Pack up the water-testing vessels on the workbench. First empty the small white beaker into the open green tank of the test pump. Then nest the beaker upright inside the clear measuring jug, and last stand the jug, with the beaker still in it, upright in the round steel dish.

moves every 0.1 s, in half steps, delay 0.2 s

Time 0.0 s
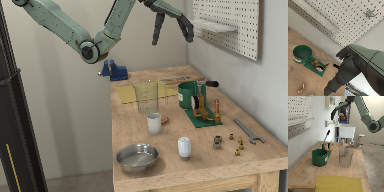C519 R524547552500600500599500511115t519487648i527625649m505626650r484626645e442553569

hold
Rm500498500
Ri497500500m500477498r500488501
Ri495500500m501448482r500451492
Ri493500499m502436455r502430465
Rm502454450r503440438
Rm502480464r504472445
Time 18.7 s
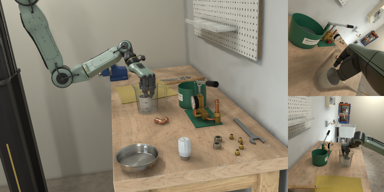C519 R496614599502599484562486423004t520540649i521572650m508553589r487548582e393587608

R496432504496512494500r500500498
R494452506491522487500r500500499
R492464506489526485500
R492468508489526485500
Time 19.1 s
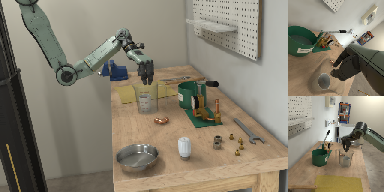C519 R495599599506598480554480418003t520540649i521572650m508552589r487548580e397586610

R496472506493520488500
R498478502496512494500
R498486500498506498500
R500494500
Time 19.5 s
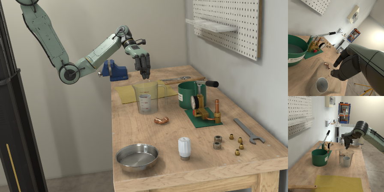C519 R494593600511596474539471413003t520540649i521572650m508552589r487548580e400585613

hold
hold
hold
Rt500493501i499512501m499501504r500500501
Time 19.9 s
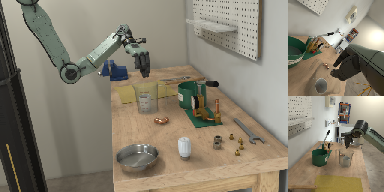C519 R494592600511596473538471412003t520540649i521572650m508552589r487548580e400585613

Rt498467502i498539498m498513524r500499512
Rt499439493i500564488m497551545r497525544
Rt499433482i503565478m497581537r495578551
Rt500449476i507544479m499582513r495598530
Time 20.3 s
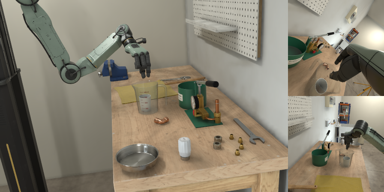C519 R494592600511596473538471412061t518509651i519610649m506567617r486549598e400585613

Rt499474482i507520487r500574502
Rt501490491i504508494m501523494r502538487
Rt501496496m500512495r502516491
R500502500t501501499i500498501m500503500r501504499
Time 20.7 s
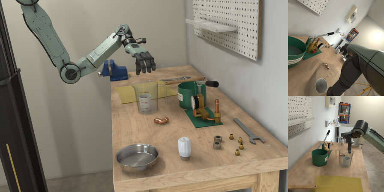C519 R494592600511596473538471412115t518458628i527654628m505649631r483647628e400585613

R500510500t500505503i500494506m500496504r500496506
R498524498t500508508i500491508m500491508r500490510
R498544498t500511510i500489510m500490510r500489510
R500562498500500498500t500512509i500489509m500489509r500489509
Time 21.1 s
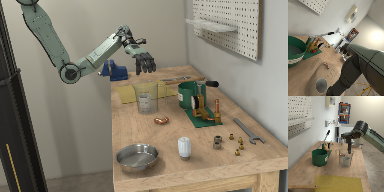C519 R494595600511596473538471412115t519462630i527649632m505649633r484649630e399585613

R498566498t500510506i500489508m500495504r500494504
R498560498t500507504i500495504m500495504r500495503
R500542500i500496502m500496502
R500522500t500500501i500499500m500499500r500497502
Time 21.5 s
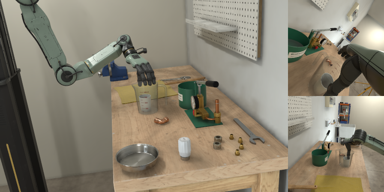C519 R494608600512596473538471412115t519475640i527637642m505640642r484638638e394587611

R500508500t500494496i500497501m500500499r500496503
Rt500499498i500496502m500497501r500500501
Rt500497498i500502500m500500501r500501499
Rt500505503i500499501m500497503r500498501
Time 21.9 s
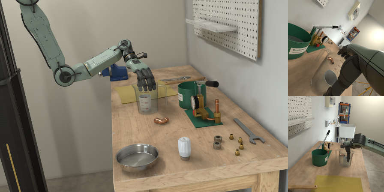C519 R494612600512596473538471412115t519472639i527634643m505637642r484635641e393587610

Rt500508505i500496503m500495504r500494503
Rt500512507i500491506m500490506r500491505
Rt500510506i500490506m500489505r500490504
Rt500509504i500500499m500489502r500489502
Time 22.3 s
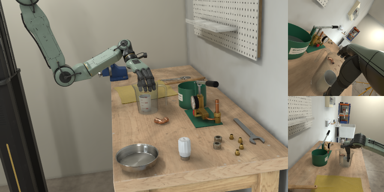C519 R494611600512596473538471412115t519480644i527632646m505631647r484630643e393587610

Rt501499499i500500499m500489501r500490501
Rt501506502i500490504m500499501r500497500
Rt500517505i500483506m500498501
Rt499528506i500480506m500496500
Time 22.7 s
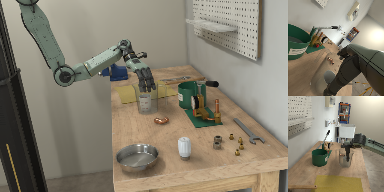C519 R494611600513595472538470413115t520483645i527632646m505622650r484618645e393587610

Rt500530505i500479506m500492500
Rt500526505i499477507m500490501
Rt500522504
Ri499476507
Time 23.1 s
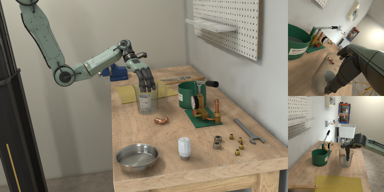C519 R494611600513595473538470412115t519490648i527632646m505624650r484620645e393587610

Ri499478507
hold
hold
R500500498
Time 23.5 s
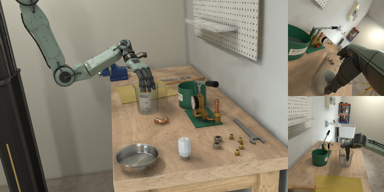C519 R494611600513595472538470413115t519489648i527633646m505624650r484620645e393587610

R500494494
R499480476502498502500i500476507
R495466454
R492462428500496500500
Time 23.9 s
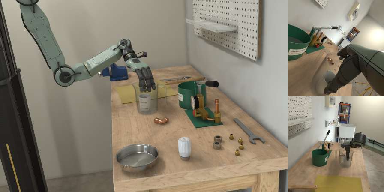C519 R494609598512596473539471413115t518489648i527631647m505623651r484620645e393587610

R490464406
R490470396498496498500
R492474394498494498500
R490478396498494498500
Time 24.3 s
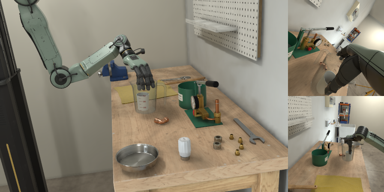C519 R492601579513596474541471414115t518489648i528631647m505623651r484620645e389588605

R490478394498494498500
R490482392
R490482392498496498500t503523504i498478506m501491500
R492482394498494498500
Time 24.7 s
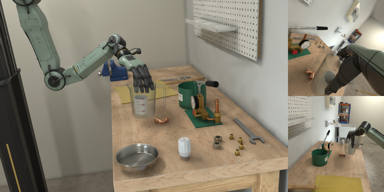C519 R490597555514596474545471416115t518489648i528631647m505623651r484620645e387589601

R492484394498494498500
R490486392498496500500
R490488392498496500500
R492490392498494498500
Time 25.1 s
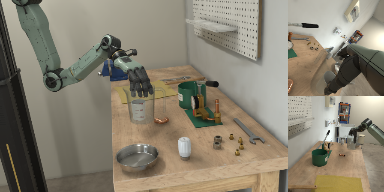C519 R488594532516596475549471418115t519488648i527630647m505622651r484620645e388588596

R490492392498494498500
R490492392498496498500
R492494392498496500500
R492498392498494500500
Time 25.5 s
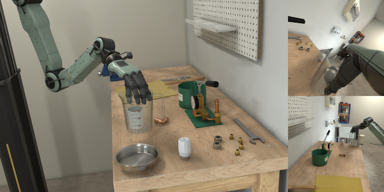C519 R485592508517595475552470420115t519488648i527630647m505622651r484620645e393586587

R490502394500494500500
R491506408500494500500
R494510426
R497510454498498498500
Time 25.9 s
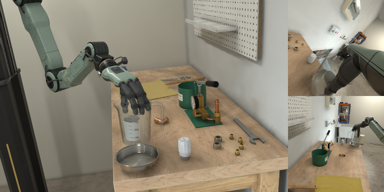C519 R483593486518596477556471423115t519488648i527630647m505622651r484620645e397583576

R501508480
hold
R500500500500500500500
hold
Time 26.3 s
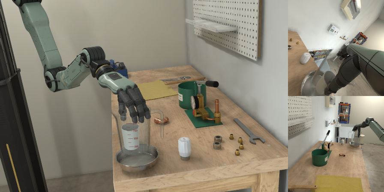C519 R483595479519595476557470423115t519488648i527630647m505622651r484620645e398582573

hold
R502506502
R502516502500500498500
R502532500
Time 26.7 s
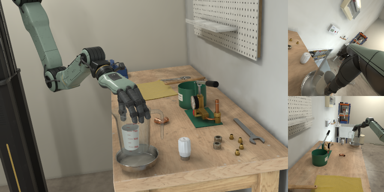C519 R483595479519595476557470423115t519488648i527630647m505622651r484620645e398582573

R500542498498500496500
R500542498
R500534500
R500518500
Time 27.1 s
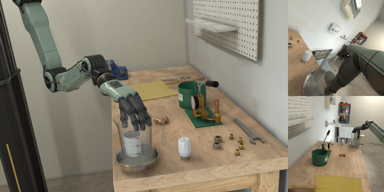C519 R483604479520595476556468424115t519488648i527630647m505622651r484620645e396583575

R500508502
hold
hold
hold
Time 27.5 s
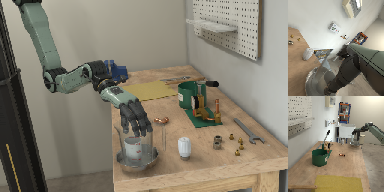C519 R483607479521595475556468424115t519488648i527630647m505622651r484620645e395583575

R500500500t500511503i499490504m500496501
Rt499500500i500499500m500501500
Rt500499500i500501500r500501500
hold
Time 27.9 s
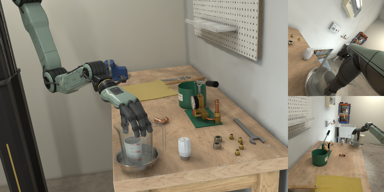C519 R483607479521595475556468424115t519487647i527630647m505623651r484620645e395583575

Ri500500499m500500499r500502500
Rt500501500i500500499m500500499r500502500
Rt500498499i500503497m500504497r500506500
Rt501491495i500506495m500509494r500511496
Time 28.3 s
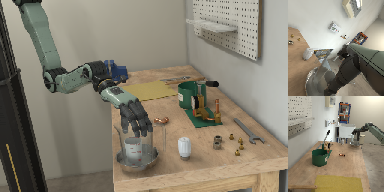C519 R483607479521595476556468424115t519485647i527632645m505626650r484622645e395583575

Rt501489494i500506496m501512493r500512495
Rt501494496i500502498m500507496
Rt500500499i500499501m500501500
Ri500497503
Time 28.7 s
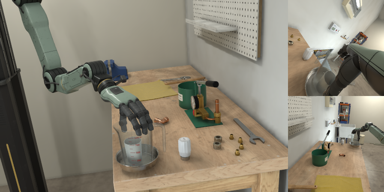C519 R483607479521595475556468424115t520476642i527638641m505636644r484633641e395583575

R498496500t502496497i500503498m500504497r500506496
R498490502t503492496i500507495m500508494r500508494
R498472502t499489494i500511491m500511491r500510492
R496450504t498492495m500509493r500507493
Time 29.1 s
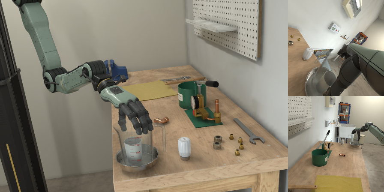C519 R483606479521595475556468424115t522473639i527639640m505639641r484640637e395583575

R496430506r500506495
R496420506t500498498
R491420513t500499498
R480428527
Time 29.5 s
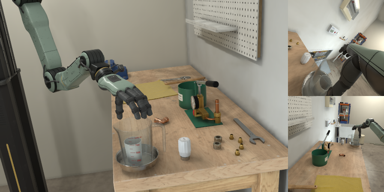C519 R482592480521595475556468424115t520465634i527648634m505648634r484648630e397582573

R478442531
R483460523
R493480510
R500494502
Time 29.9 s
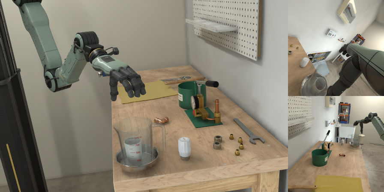C519 R478579485521595475556468424115t519464633i527648634m505648634r484649630e397582573

hold
hold
hold
hold
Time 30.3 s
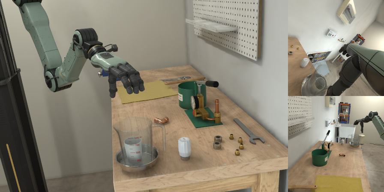C519 R478578486521595475556468424115t519464633i527648634m505648634r484649630e398582573

hold
hold
hold
hold
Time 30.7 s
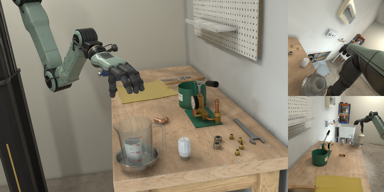C519 R478578486521595475556468424115t519464633i527648634m505648634r484649630e398582573

hold
hold
hold
hold
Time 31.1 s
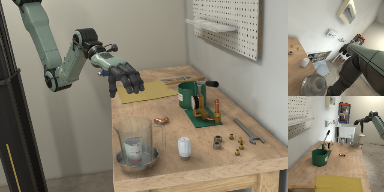C519 R478578486521595475556468424115t519464633i527648634m505648634r484649630e398582573

hold
hold
hold
hold
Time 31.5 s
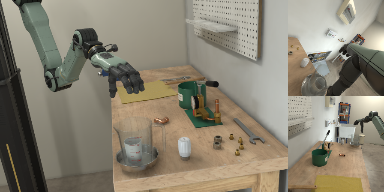C519 R478578486521595475556468424115t519464633i527648634m505648634r484649630e398582573

done
